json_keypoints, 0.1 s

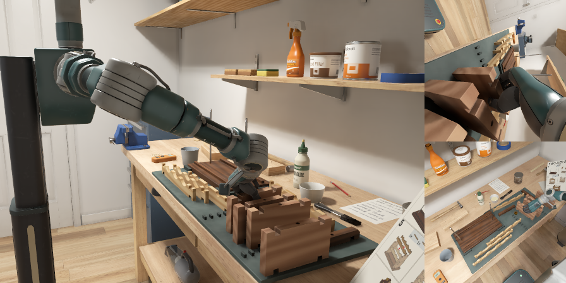R 473 -377 89, 57 11 -82, -20 98 -1, 18, tips 15 29 124, 21 62 125, 4 61 125, -13 60 122, -28 59 109. Base. Camera -15 -1171 448, 41 89 -21, 91 -42 1
{"arm": {"points": [404.6, -391.1, 186.5, 476.6, -396.0, 88.8, 468.8, -359.0, 88.5], "thumb": [15.4, 28.6, 124.4], "index": [21.3, 61.6, 125.4], "middle": [3.7, 61.2, 125.4], "ring": [-12.8, 59.8, 122.1], "little": [-27.6, 59.2, 109.4]}, "base": [0.0, 0.0, 0.000]}

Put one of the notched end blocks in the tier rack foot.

{"arm": {"points": [404.4, -390.7, 188.1, 474.6, -387.7, 90.3, 470.2, -366.4, 90.1], "thumb": [18.2, 57.0, 113.6], "index": [20.2, 48.1, 120.4], "middle": [4.7, 54.7, 122.4], "ring": [-12.7, 55.6, 121.1], "little": [-27.0, 58.0, 109.4]}, "base": [-0.1, 0.0, 0.000]}
